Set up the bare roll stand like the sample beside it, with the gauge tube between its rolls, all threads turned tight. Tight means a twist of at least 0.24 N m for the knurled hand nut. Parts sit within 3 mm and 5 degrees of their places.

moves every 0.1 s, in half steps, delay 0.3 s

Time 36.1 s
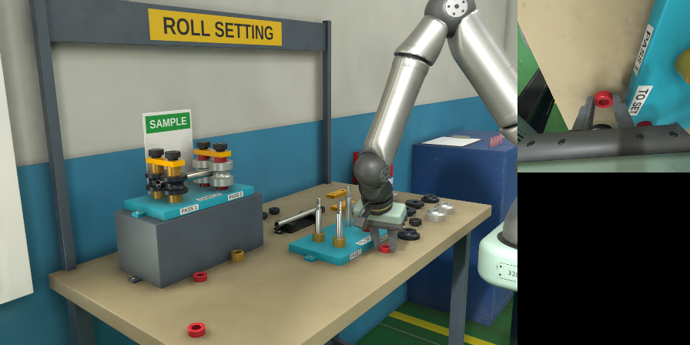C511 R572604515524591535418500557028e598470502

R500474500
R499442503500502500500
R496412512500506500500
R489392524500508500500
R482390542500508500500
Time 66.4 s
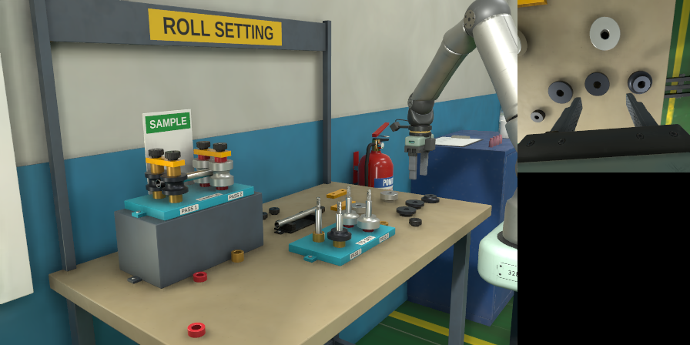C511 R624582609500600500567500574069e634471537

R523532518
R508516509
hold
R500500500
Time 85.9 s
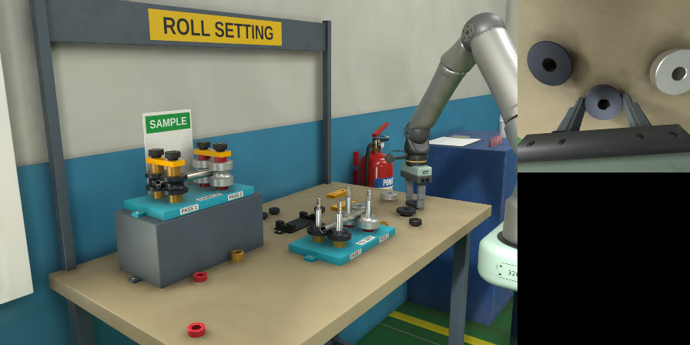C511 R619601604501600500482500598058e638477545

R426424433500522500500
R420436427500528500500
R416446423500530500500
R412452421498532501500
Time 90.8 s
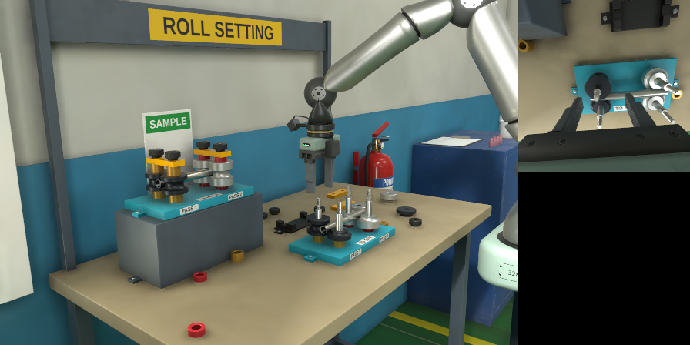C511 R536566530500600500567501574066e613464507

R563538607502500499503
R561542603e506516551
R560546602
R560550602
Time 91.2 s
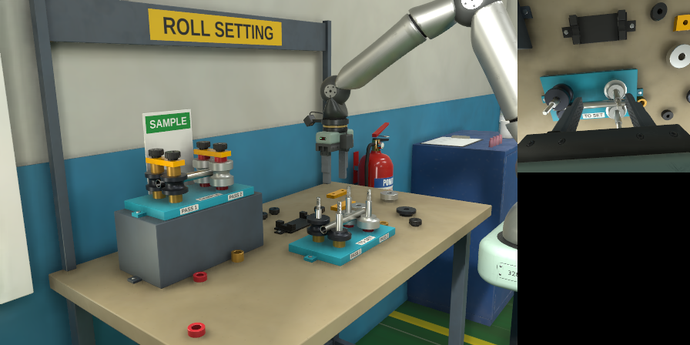C511 R550570554500600499567501574066e616465514

R558554598
R551556588
R545554574
R529548550
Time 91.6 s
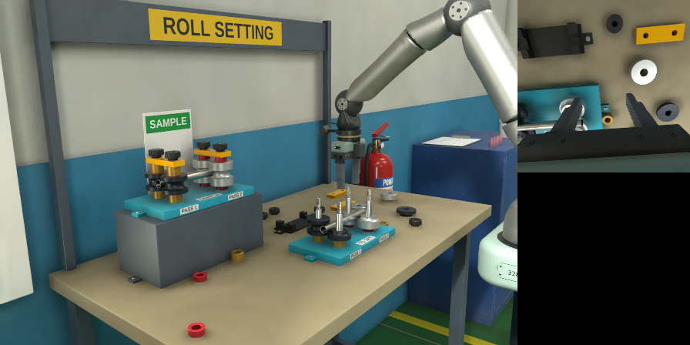C511 R563581577500600500567500574069e616471528

R517538527
R505520511
hold
hold
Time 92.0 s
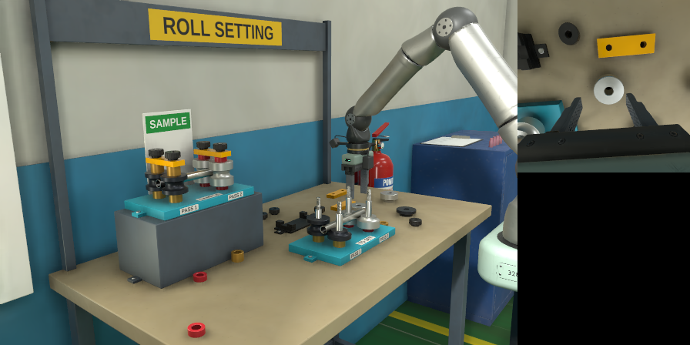C511 R571592591500600500567500574069e615477537

hold
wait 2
R500518500e502508511
R500534500
R500534500500502500500
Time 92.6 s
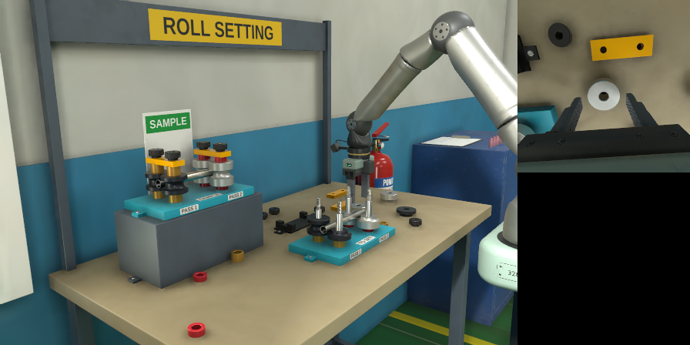C511 R571594592500600500567500574069e615477537

R499524498
R500512500
hold
hold
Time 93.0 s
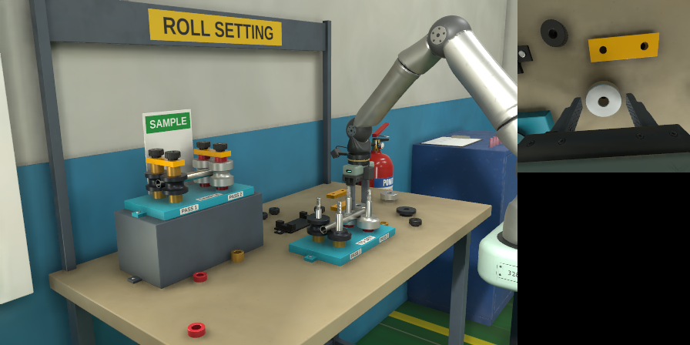C511 R571600592500600500567500574069e613480540

R502500499500500500460
R500502500500500500460
R500500500500500500460
R500500500500500500490
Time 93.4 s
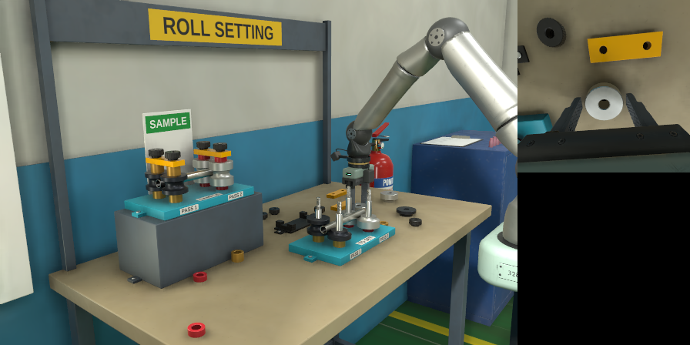C511 R571601592500600500567500574069e613480541

R500500500500500500490
R500500500500500500490
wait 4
R499474498
R496444490
R489414471
R479396449
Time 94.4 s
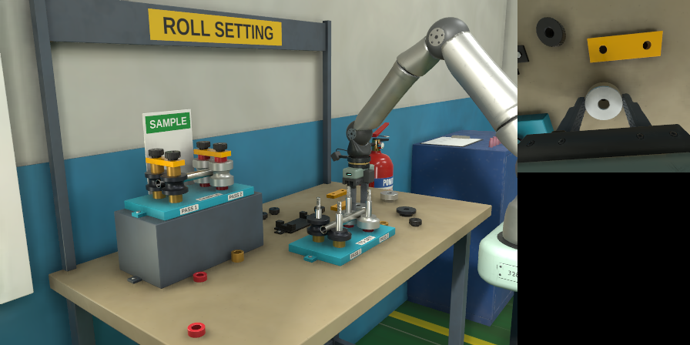C511 R572601592500600500567500574058e614479540

R471398428
R466410413
R461424402
R459436395
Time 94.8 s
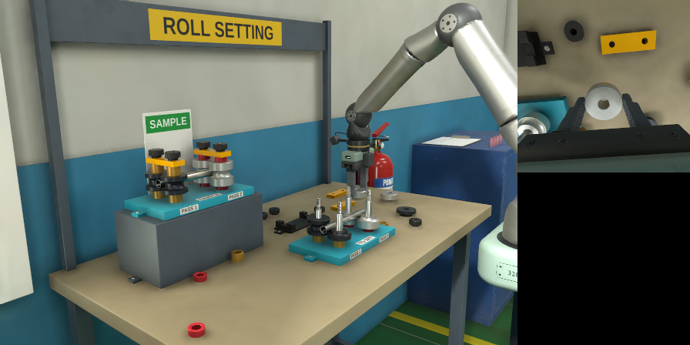C511 R569584585500600500567500574058e617472530

R460454397e516476447
R464470407e511484462
R474494436
R485512462
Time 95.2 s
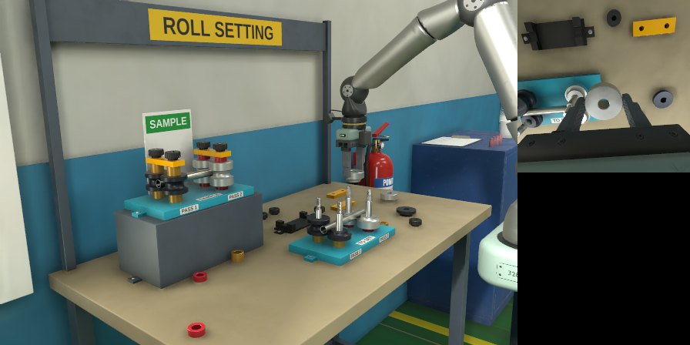C511 R561567564500600500567500574058e621463513

R492512484
hold
hold
hold
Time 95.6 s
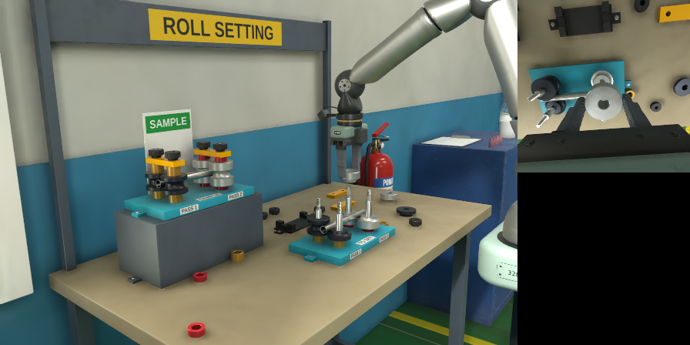C511 R556566549500600500567500574058e622461508

R501508502
R501518502
R500526500
R500528500
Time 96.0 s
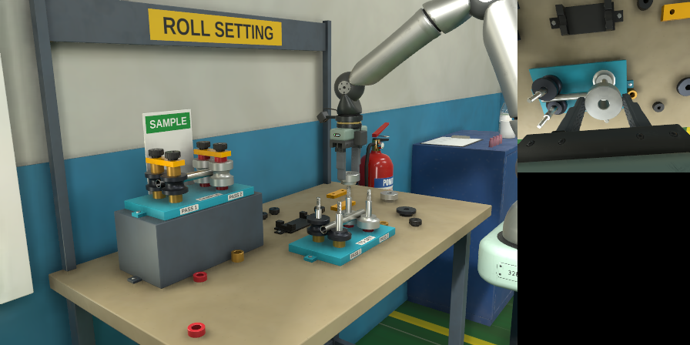C511 R556566549500600500567500574058e622461508

R500528500
R502526499
R500526500
R500528500
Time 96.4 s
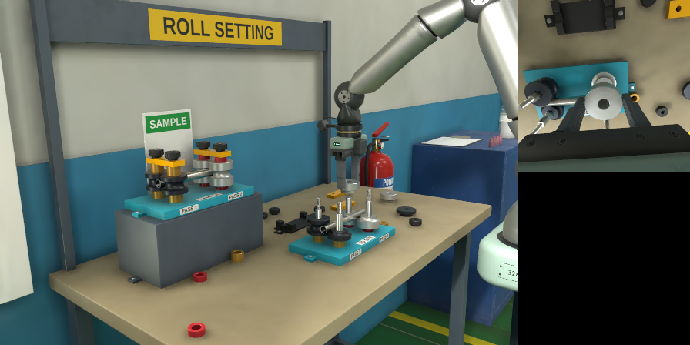C511 R556573549500600500567500574058e620462510

R500534500
R500536500
R500528500
R500518500
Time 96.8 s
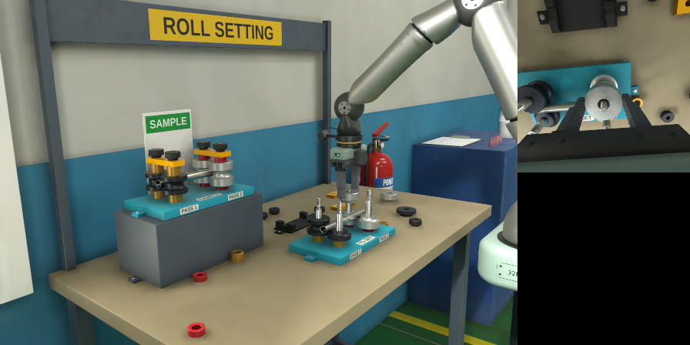C511 R556581549500600500567500574058e616465513

hold
R500500500
hold
hold
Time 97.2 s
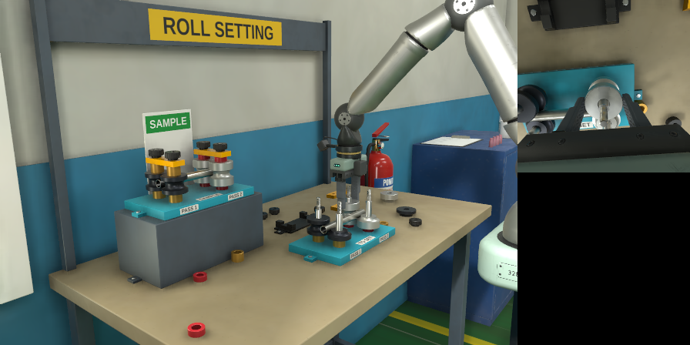C511 R556586549500600500567500574058e613466515

R500500500500498500510
R500500500500498500508
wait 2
R500488500
R500464500
